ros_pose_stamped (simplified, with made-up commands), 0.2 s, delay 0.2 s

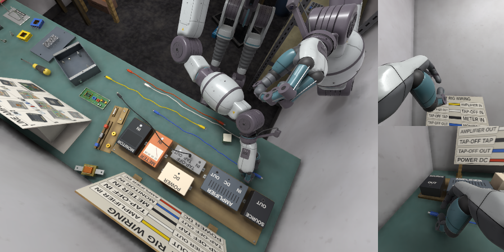R 735 250 824, 13 54 -83, 98 -22 1, 5, tips 24 40 133, 26 77 136, 9 54 92. L 688 70 1310, 68 -51 -52, -69 -21 -70, 5, tips 24 -40 133, 27 -77 135, 8 -54 93. Base. Camera 908 -16 1650, -32 -9 -94, -33 94 3
right_pose: {position: {x: 0.7354, y: 0.2495, z: 0.8240}, orientation: {x: -0.746, y: -0.601, z: -0.229, w: 0.175}}
right_gripper: {position: 0.0052}
right_thumb: {thumb_x: 0.0242, thumb_y: 0.0399, thumb_z: 0.1330}
right_index: {index_x: 0.0262, index_y: 0.0771, index_z: 0.1357}
right_middle: {middle_x: 0.0087, middle_y: 0.0539, middle_z: 0.0923}
left_pose: {position: {x: 0.6884, y: 0.0697, z: 1.3103}, orientation: {x: -0.609, y: 0.625, z: -0.483, w: 0.075}}
left_gripper: {position: 0.0048}
left_thumb: {thumb_x: 0.0244, thumb_y: -0.0401, thumb_z: 0.1334}
left_index: {index_x: 0.0265, index_y: -0.0767, index_z: 0.1350}
left_middle: {middle_x: 0.0084, middle_y: -0.0541, middle_z: 0.0928}
base: {forward: 0.0000, left: 0.0000, turn_left: 0.000}

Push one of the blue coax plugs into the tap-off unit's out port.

right_pose: {position: {x: 0.7414, y: 0.2702, z: 0.8017}, orientation: {x: -0.752, y: -0.593, z: -0.231, w: 0.172}}
right_gripper: {position: 0.0050}
right_thumb: {thumb_x: 0.0241, thumb_y: 0.0396, thumb_z: 0.1330}
right_index: {index_x: 0.0261, index_y: 0.0769, index_z: 0.1357}
right_middle: {middle_x: 0.0087, middle_y: 0.0544, middle_z: 0.0919}
left_pose: {position: {x: 0.6883, y: 0.0700, z: 1.3104}, orientation: {x: -0.609, y: 0.624, z: -0.484, w: 0.075}}
left_gripper: {position: 0.0052}
left_thumb: {thumb_x: 0.0244, thumb_y: -0.0394, thumb_z: 0.1335}
left_index: {index_x: 0.0264, index_y: -0.0767, index_z: 0.1348}
left_middle: {middle_x: 0.0092, middle_y: -0.0541, middle_z: 0.0931}
